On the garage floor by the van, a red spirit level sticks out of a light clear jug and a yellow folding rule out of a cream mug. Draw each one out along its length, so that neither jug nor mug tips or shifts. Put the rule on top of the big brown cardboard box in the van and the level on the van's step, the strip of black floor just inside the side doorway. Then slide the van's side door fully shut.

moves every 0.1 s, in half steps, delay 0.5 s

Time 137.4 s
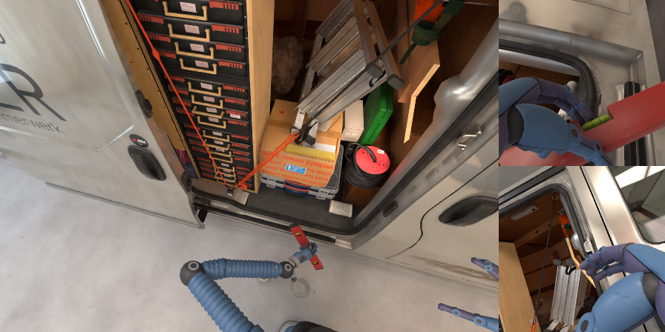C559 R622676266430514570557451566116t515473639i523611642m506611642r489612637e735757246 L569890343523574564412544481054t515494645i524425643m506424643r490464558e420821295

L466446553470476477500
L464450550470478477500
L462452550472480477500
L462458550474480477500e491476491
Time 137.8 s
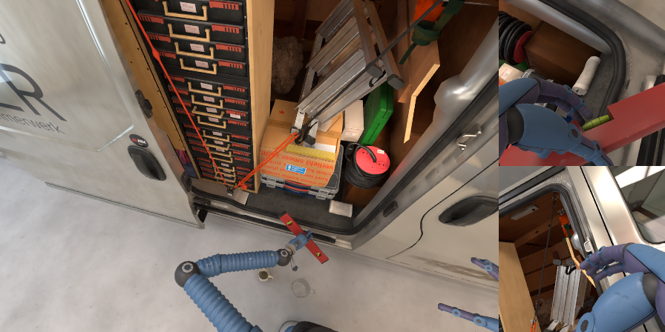C559 R622676266430514570557451566116t515473639i523611642m506611642r489612637e735757246 L563880354526583549425549456054t515494645i524425643m506424643r490464558e416813293

L464462550474480477500
L467468549476482477500
L468474551478484478500
L470482553482484480500
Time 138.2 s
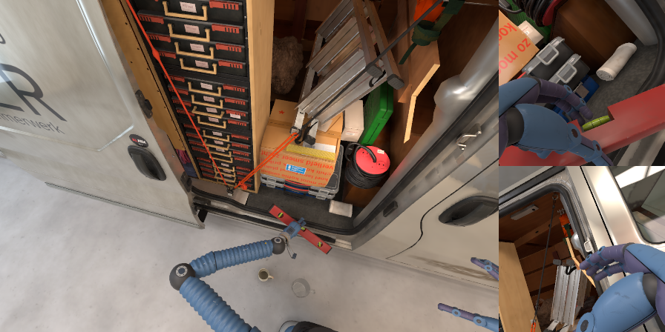C559 R622676266430514570557451566116t515473639i523611642m506611642r489612637e735757246 L557870365533588535443548433054t514494645i524425643m506424643r490464558e413808289

L476490554484486482500t503471502i498517496
L484502557487490487500
L494514560491492489500
L507530565e537512544
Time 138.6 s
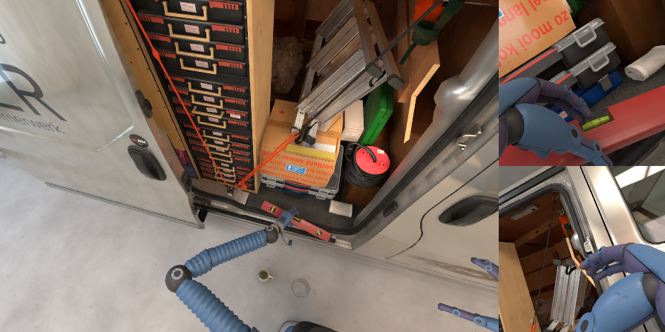C559 R622676266430514570557451566116t515473639i523611642m506611642r489612637e735757245 L550864375544587523461542418054t514494645i524425643m506424643r490464558e410803287

L515542568
L518542558
L514538542
L507526525
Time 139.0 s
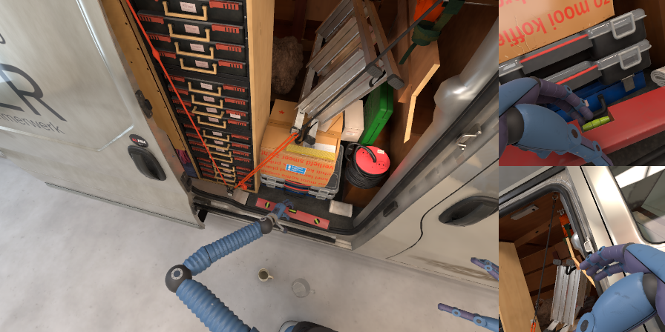C559 R622676266430514570557451566116t515473639i523611642m506611642r489612637e735757245 L545863386553583517474535410054t514494645i524425643m506424643r490464558e411803288

L505514513
L502504502
L500498498
hold
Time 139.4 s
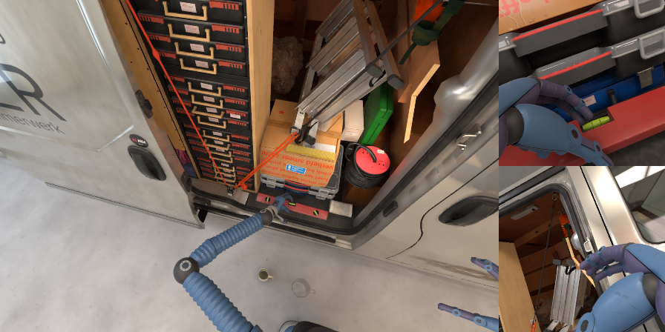C559 R622676266430514570557451566116t515473639i523611642m506611642r489612637e735757245 L547871400555582516476534409054t514493645i524425643m506424643r490464558e418806296

hold
hold
L500494498
hold
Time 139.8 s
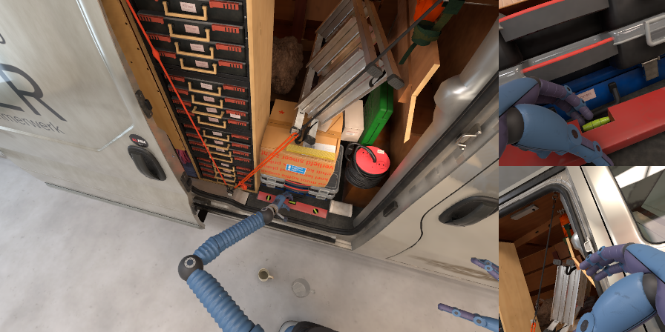C559 R622676266430514570557451566116t515473639i523611642m506611642r489612637e735757245 L548877404555582517476534409054t514493645i524425643m506424643r490464558e421809299

L502492496
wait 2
L500494498498500500500
hold
L500492498
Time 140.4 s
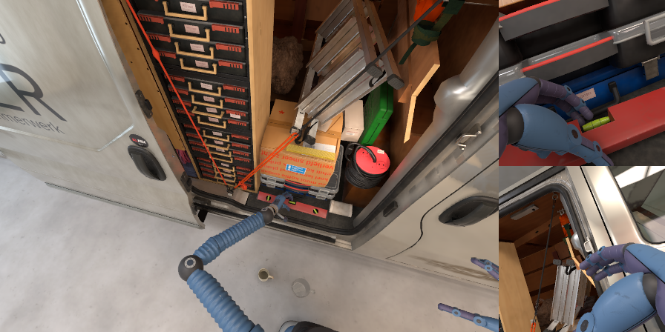C559 R622676266430514570557451566116t515473639i523611642m506611642r489612637e735757245 L548877404555582517476534409054t514493645i524425643m506424643r490464558e421809299

L500496498
L502500500500500498500
L504504502498498496500
L504504502498498496500
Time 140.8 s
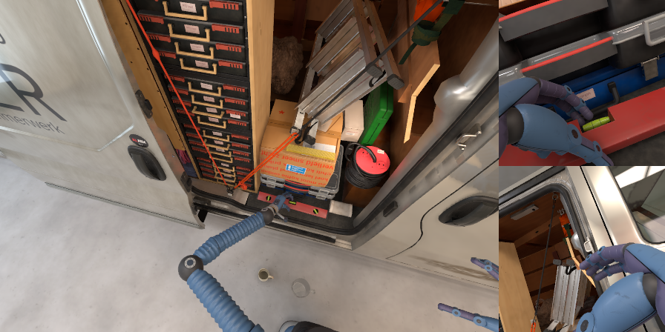C559 R622676266430514570557451566116t515473639i523611642m506611642r489612637e735757245 L549877403555582516476534409054t514493645i524425643m506424643r490464558e421809299

L504504502498498496500
L504504502498498496500
L504504502
L504504502
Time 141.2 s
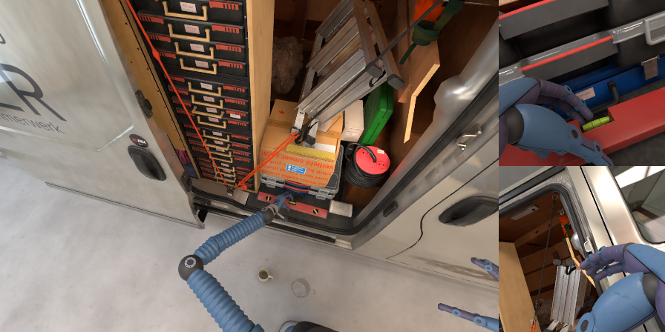C559 R622676266430514570557451566116t515473639i523611642m506611642r489612637e735757245 L549877404555582516476534409054t514493645i524425643m506424643r490464558e421809299

L502504500
L502504502
L500506502
L500494498t503472501i499516496m499517495
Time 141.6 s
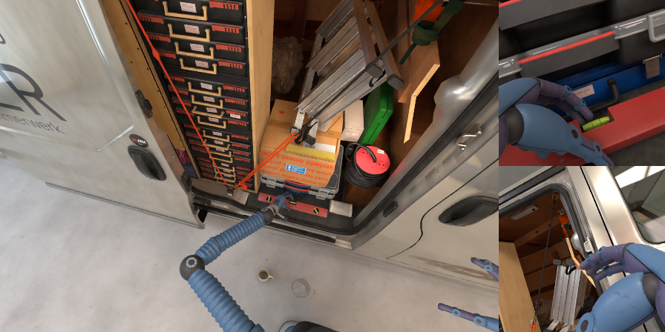C559 R622676266430514570557451566116t515473639i523611642m506611642r489612637e735757245 L550879404557581516479533408054t514493645i524425643m506424643r490464558e422812300

hold
L500494498
hold
hold
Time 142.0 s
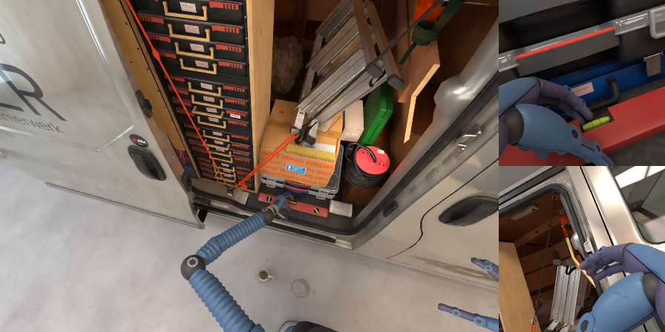C559 R622676266430514570557451566116t515473639i523611642m506611642r489612637e735757245 L550881405557580516479533408054t514494645i524426643m506425642r490464558e423813300

hold
L500496498t503476502i498513497m500514496
Lt501490501i499505499m500506498
Lt500501500i500499500m499500500
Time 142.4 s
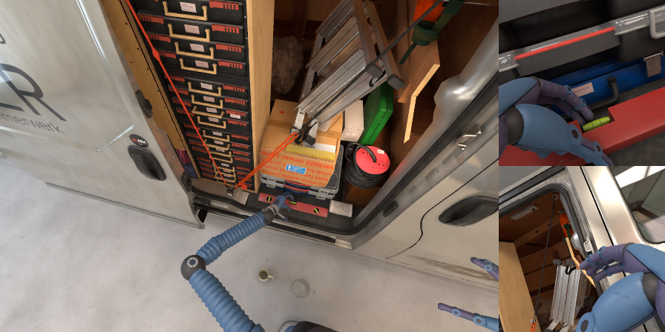C559 R622676266430514570557451566116t515473639i523611642m506611642r489612637e735757245 L550881405557580516479533408054t514495645i524426643m506425643r490464558e423814300

Lm500499500
Li500499500m500499500
Lt500510497i500502499m501501499r501503506
Lt501507498i499504499m500503499r501504512
Lt501501500i499506499m500505499r501503508
Lt500494502i499506499m500505499r500499499
L501486494t500496500i500489500m500491500r500501503
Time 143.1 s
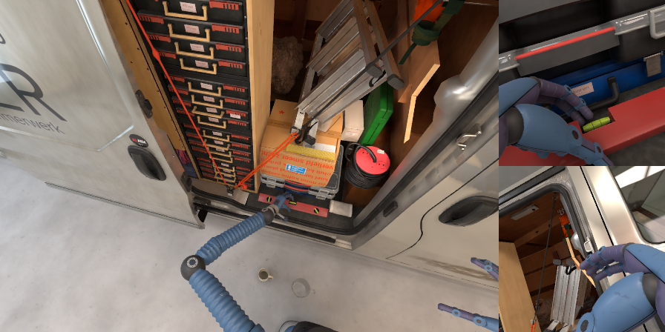C559 R622676266430514570557451566116t515473639i523611642m506611642r489612637e735757245 L550881405557580516479533408059t514498644i524424643m506423643r490464558e423814300

L499474490t500497499i501486500m500489500r500501504
L496454481
L493440471i500498500m500498501
L487432450m500501500
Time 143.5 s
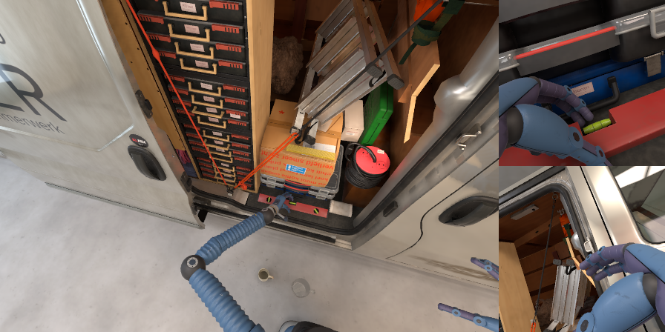C559 R622676266430514570557451566116t515473639i523611642m506611642r489612637e735757245 L550881405557580516479533408061t515503643i523428642m506426642r491468568e423813300

L479430429i500502500m500502500
L474436407e448470442
L471442392i500501500e443470432
L471454394
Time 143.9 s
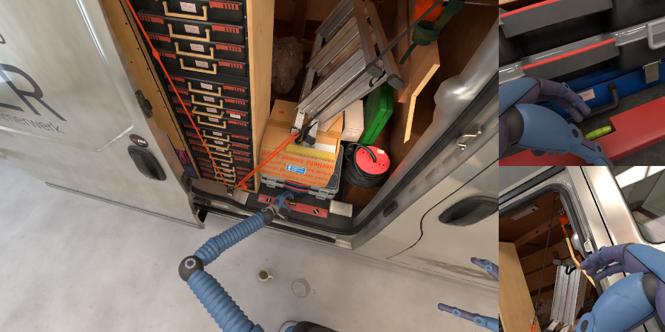C559 R622676266430514570557451566116t515473639i523611642m506611642r489612637e735757245 L549875403557580516479533408068t515498643i524416642m506416642r491469570e421811299

L476466409
L486482442
L497490475
hold
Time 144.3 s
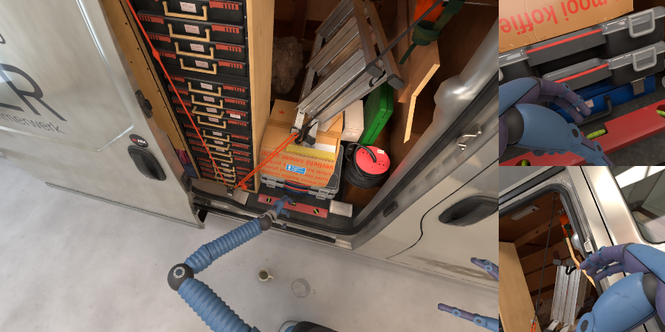C559 R622676266430514570557451566116t515473639i523611642m506611642r489612637e735757245 L545862387557580516480533408065t515498643i524417642m506418642r491469570e412805289

hold
L500496498
Lt500502500i500499500
Lt500507500i500493501m500497501r500501504
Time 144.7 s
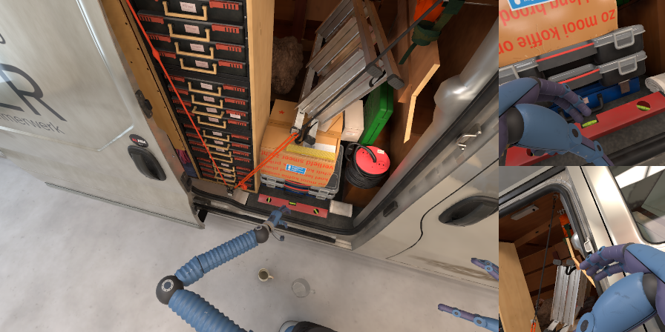C559 R622676266430514570557451566116t515473639i523611642m506611642r489612637e735758245 L540856372557580516479533408065t515498643i524418642m506418642r491469570e403802276

Lt500516499i500483501m500488501r499500523
Lt500522498i499476501m500478501r498480553
Lt500519497i499479499m500476500r497443560
Lt500515496m500483499r499428542
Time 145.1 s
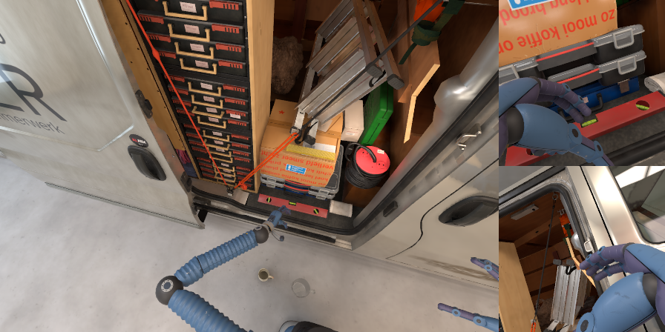C559 R622676266430514570557451566116t515473639i523611642m506611642r489612637e735758246 L540857371557580516479533408065t515498643i524418642m506418642r491469570e403802276

Lr500442514
hold
Lr500488498
L502492500500498502500t500497501i500502500m500503500r500502499
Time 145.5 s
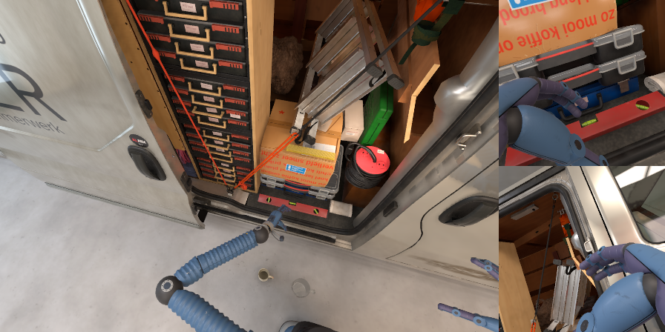C559 R622676266430514570557451566116t515473639i523611642m506611642r489612637e735758246 L540857371557580516479533408102t515516642i523397644m506401643r490462612e403802276

L506480505498494504500t500493503i500506500m500506500r500508499
L507464511497490508500t500490503i500509500m500509500r500511500
L506452515495486510500t500489502i500510500m500510500r500510500
L504444519493484511500t500491503i500510500m500511500r500510500
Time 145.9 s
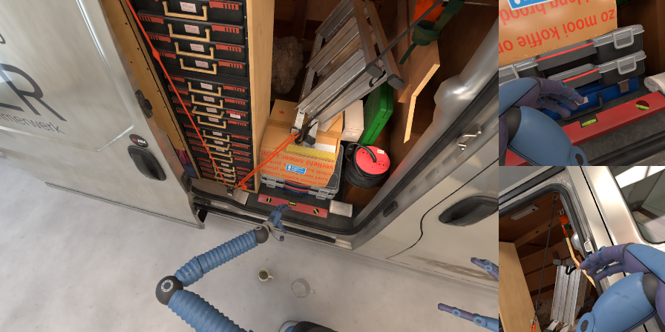C559 R622676266430514570557451566116t515473639i523611642m506611642r489612637e735758245 L540857371557580516479533408116t515527639i523389642m506389642r489392639e403802276

L502436520493484511500t500489500i500511500m500511500r500505500
L498428520493482511500t500493500i500501500m499500500e517476528
L494422519493480509500t500486500i500504500m500501499r500501500e519472528
L490414519493478509500t499502498m500502500r500503500
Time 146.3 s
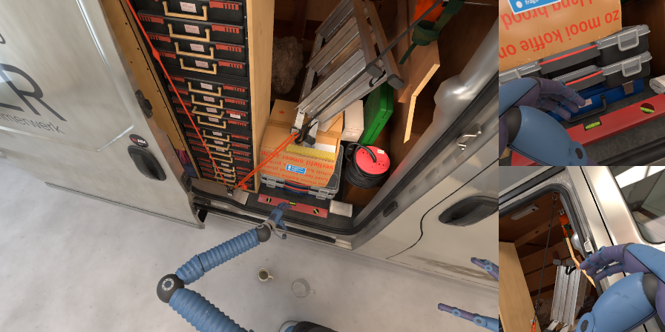C559 R622676266430514570557451566116t515473639i523611642m506611642r489612637e735758245 L541852373554583517483530406108t515520641i523397642m506397642r489400638e404801278

L486412519491478511500t500502499i500505500m500505500
L480406518491478509500t500503496m500505500r500502500
L476404516493478509500t500495501i500504500m500502500
L468402513493476509500t500483504i500510499m500505499e518464520
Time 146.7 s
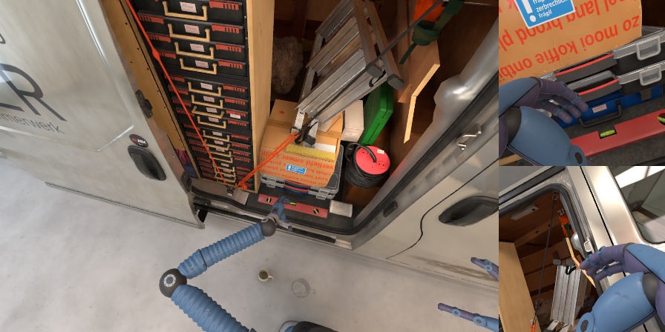C559 R622676266430514570557451566116t515473639i523611642m506611642r489612637e735758245 L540840378545587518493524403086t515507643i523406642m506405642r489407638e407797282

L465400510493476507500t500500499i501500500m500501500
L461398510495478506500t500499499i500502500m500502500
L457402505495478506500t500508497i500494501m500498501
L451398503494478503500i500497500e507470507
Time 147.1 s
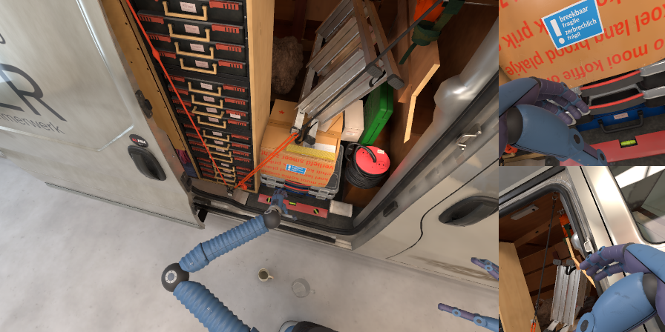C559 R622676266430514570557451566116t515473639i523611642m506611642r489612637e735757246 L536822382537591519507518402082t515508642i523410642m506410642r489410638e410792287

L448394500496478502500e508466501
L442396498496478502500e504466498
L438400495496478502500
L434398493498478500500
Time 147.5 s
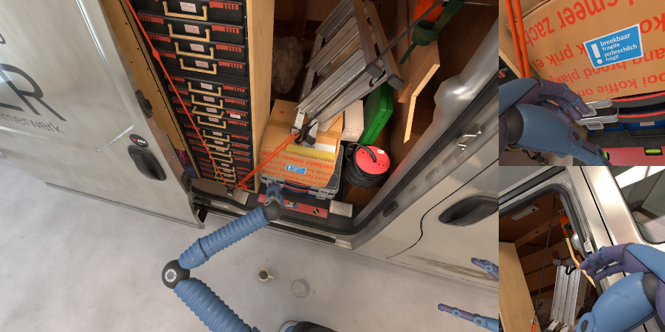C559 R622676266430514570557451566116t515473639i523611642m506611642r489612637e735757245 L528803385530593521522514404074t515502643i523414642m506413642r489410638e412785289

L429402488498478498500
L425404486500480496500
L419404483501480494500e488480479
L416408481503480494500
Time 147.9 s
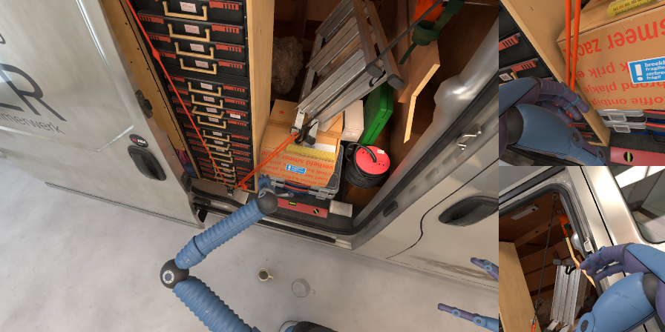C559 R622676266430514570557451566116t515473639i523611642m506611642r489612637e735758245 L516782385525594521538511408080t515506642i523411642m506411642r489410638e413779289

L412410478503480492500
L410414476505482492500
L404418472505482490500
L401422467507482489500
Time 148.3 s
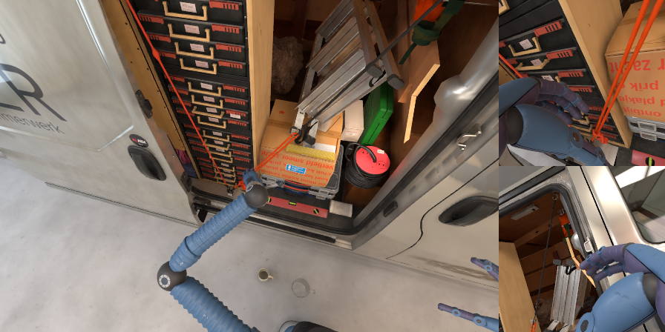C559 R622676266430514570557451566116t515473639i523611642m506611642r489612637e735757245 L501763383525594524551509415080t515506642i523411642m506411642r489410638e412775287

L397428465507482489500
L393432464509484489500e474506459
L391438462511484487500e473508455
L388444460512484485500
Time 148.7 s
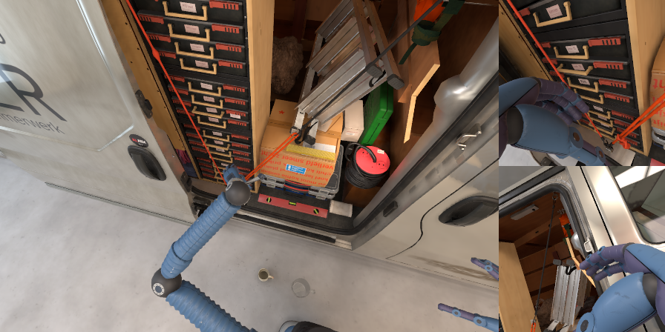C559 R622676266430514570557451566116t515473639i523611642m506611642r489612637e735757245 L482745379527592530563507423080t515506642i523411642m506411642r489410638e408772281

L386450460512484485500
L384456459514484485500
L382464459516484486500
L379472463518484486500
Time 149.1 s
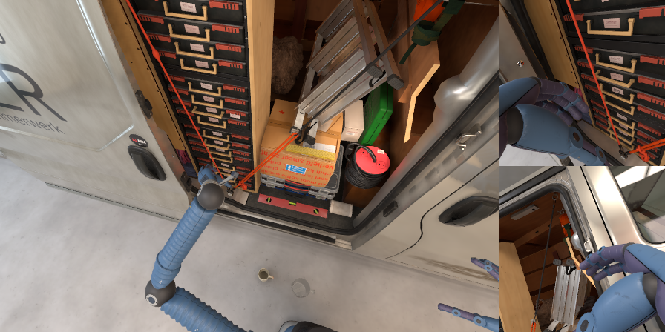C559 R622676266430514570557451566116t515473639i523611642m506611642r489612637e735758245 L460731373531587538572505431080t515506642i523411642m506411642r489410638e403773273

L381478469520486484500
L382486475520488484500
L383494481522488486500
L386500492522488486500
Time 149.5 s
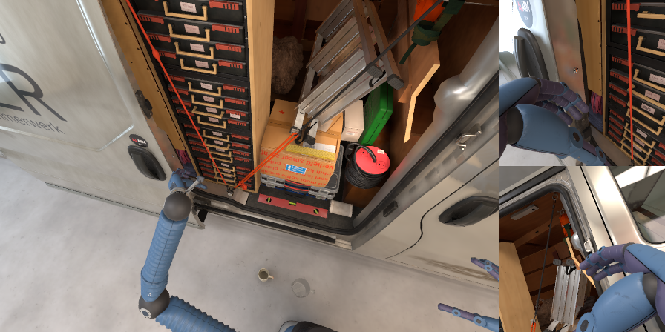C559 R622676266430514570557451566116t515473639i523611642m506611642r489612637e735758245 L436721366535579550580502440080t515506642i523411642m506411642r489410638e397778264

L393506503522490486500
L402512514524492486500e486534460
L413516523523494488500e488532466
L426518530521494490500e491526475
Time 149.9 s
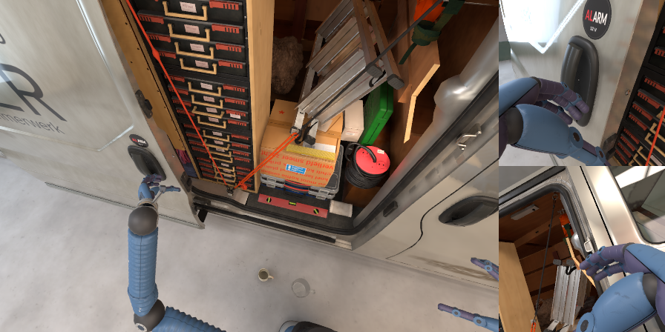C559 R622676266430514570557451566116t515473639i523611642m506611642r489612637e735758245 L411718361538568563586500448080t515506642i523411642m506411642r489410638e392785253

L444512532519496494500e494514481
L463512526513498495500e497512488
L482506514506498497500
hold
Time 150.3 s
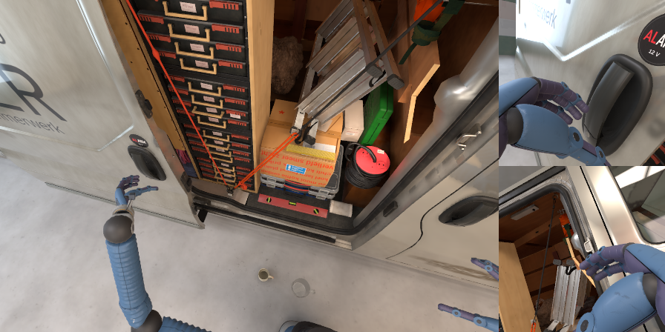C559 R622676266430514570557451566116t515473639i523611642m506611642r489612637e735758245 L389719363540553575589499454080t515506642i523411642m506411642r489410638e388792243

hold
hold
hold
hold
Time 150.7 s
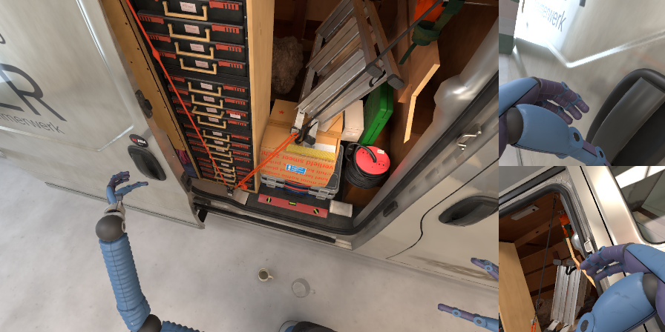C559 R622676266430514570557451566116t515473639i523611642m506611642r489612637e735758245 L378723370541543581589500455080t515506642i523411642m506411642r489410638e387796239

hold
L504494498
hold
hold
hold
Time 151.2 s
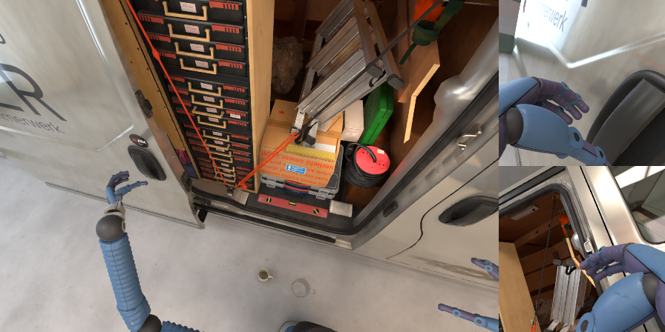C559 R622676266430514570557451566116t515473639i523611642m506611642r489612637e735758245 L378723370540542581590500456080t515506642i523411642m506411642r489410638e387796239

L506496519t500498500i500503500m500503500r500503500
L512496539t500498501i500502500m500501500
L518496554t500491502i499506499m500504499r500503500
L518494554t500499501i500501500m500501500
L515494544t500494501i500504500m500503500
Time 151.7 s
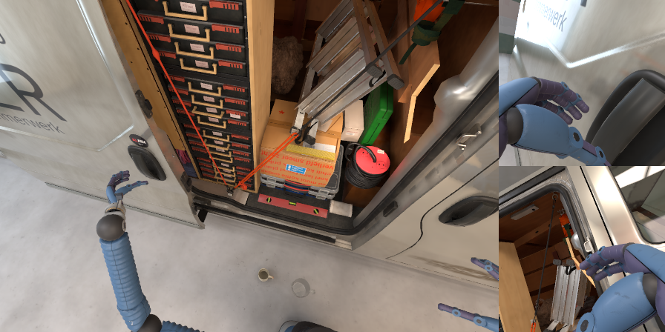C559 R622676266430514570557451566116t515473639i523611642m506611642r489612637e735758245 L378723370540542581590500456080t515506642i523411642m506411642r489410638e387796239

L513494530t500500499i500501500r500502500
L507496513t500496500i500505500m500505500r500505500
Lt501502500i500507500m500507500r500508500
Li500510500m500510500r500510500
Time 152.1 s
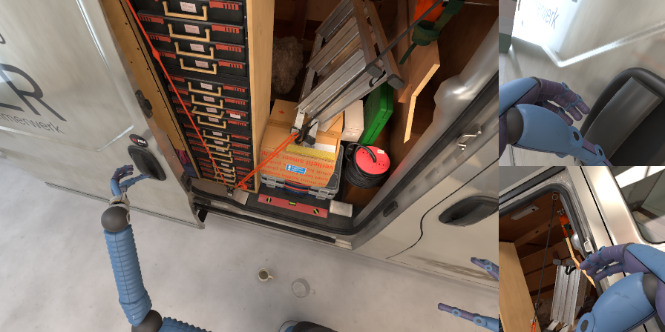C559 R622676266430514570557451566116t515473639i523611642m506611642r489612637e735758245 L380723379540542581590500456071t515501643i523415642m506414642r489413638e388793243

L502498502i500511500m500511500r500511500
Li500511500m500511500r500511500
L504496500t501501500i500511500m500511500r500511500
Li500511500m500510500r500511500
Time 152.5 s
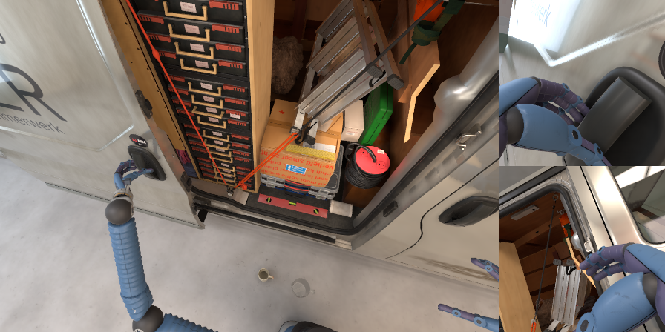C559 R622676266430514570557451566116t515473639i523611642m506611642r489612637e735758245 L382722384540542581590500456068t513501642i523419642m506418642r489417638e389791247

Lt501503499i500510500m500511500r500511500
Lt501496501i500501499m500500499r500502499
L508496499t501494502r500503499
L525496493t501489503i499501499m500499499r500504498
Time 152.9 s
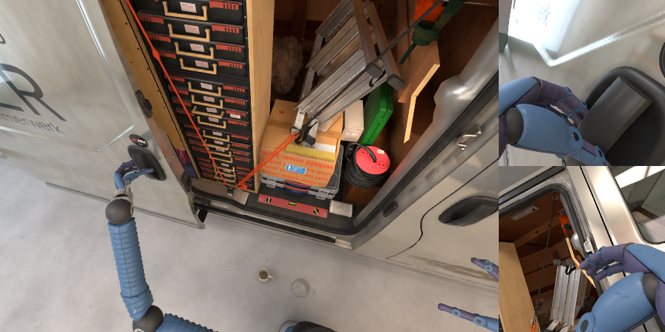C559 R622676266430514570557451566116t515473639i523611642m506611642r489612637e735758245 L382722385541542581590500456057t514504642i523432642m506431642r489430638e389791247

L539496488r500503499
L546494487t501493501m500504500r500504498
L548494487t500495500i500506498m500506498r500505498
L548492487t500495501i499510498r501505498
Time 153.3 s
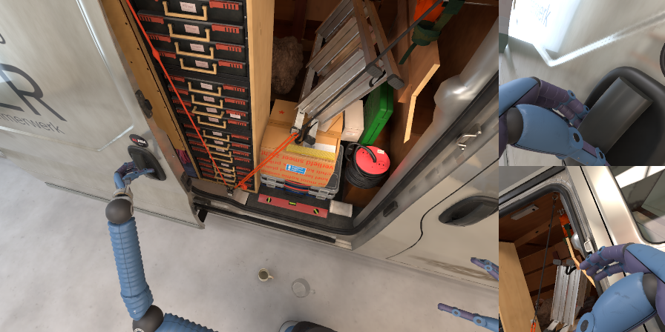C559 R622676266430514570557451566116t515473639i523611642m506611642r489612637e735758245 L381723385540542581590500456051t514506642i523441641m506440642r489435638e390791247

L548492487t500495501i499514497m499510497r501504498
R507496495 L550490487t500496501i498517496m499512496r500503498
R507498495 L556490488t500496500i497521495r500502499
L558490488t500496500i497525495m499517495r500502500
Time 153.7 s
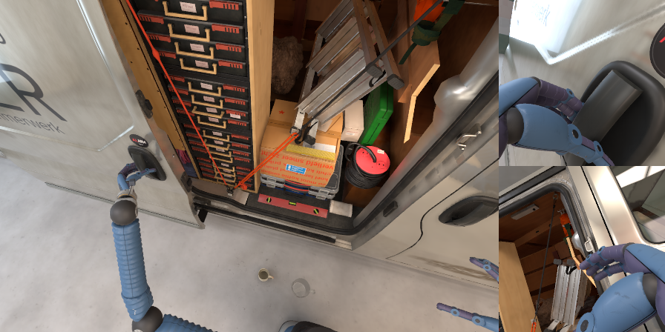C559 R621676266430514570556451566116t515473639i523611642m506611642r489612637e735758245 L385723383539542582590500456046t515495644i523434643m506434644r489421639e389791246

R509498493 L560490488t500496501r500503500
L564490489t500496501i497532495r500503501
L572490488t500496501m498524494r500504501
L584490485t500496500i496537494m498527493r500504501
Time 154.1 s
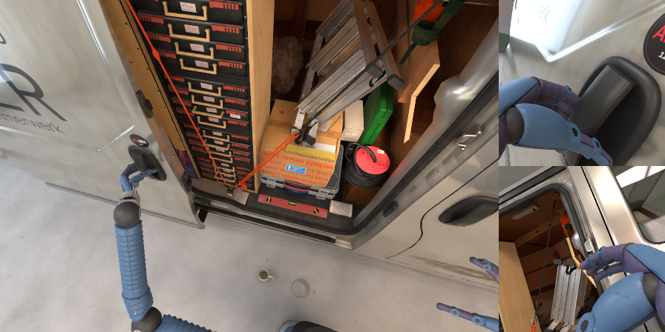C559 R621676266430514570557451566116t515473639i523611642m506611642r489612637e736759245 L388723382539542582590500457051t515490645i525422644m507426645r490409637e389792245

L597490480t500496500i496538494r500504501
L609490478t500495500i496537494
R500498500 L612492472502506502500t500499500i497530495m499520495r500503500
R496496500 L620494464502510502500t500495500i498524494m500514495r500503500
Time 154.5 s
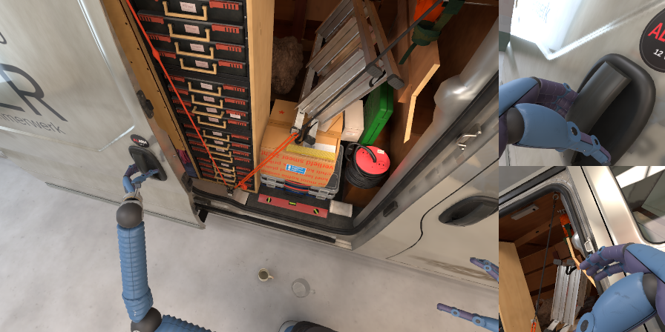C559 R621676266430514570557451566116t515473639i523611642m506611642r489612637e736759244 L391723381540542582590499457054t515485646i526413644m508418646r490401637e389792245

L627496459500514502500t502488500i499519495m500508497r500503500
R492496497 L640494452500518502500t502484501m500506498r500504500e499500506
L659494446500520504500i498518495e503496514
L675492442500522504500i497522494m499511497r500504500e504490519
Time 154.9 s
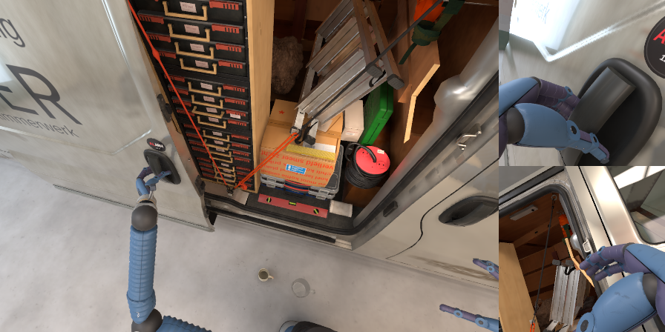C559 R623676266430514570557451566116t515473639i523611642m506611642r489612637e737760244 L407723378540542581590499456035t515484646i523432642m506435643r490405638e389792244

R511498493 L691492442500524502500t500492500i497526493m499513495r500504499e507482525
L693492440502524502500t500492500i497527493r500504499
L692494440502524504500t501492500i497527493r500505500
R502498496 L683494441502524504500t501490500i497526493m500511497r500505500
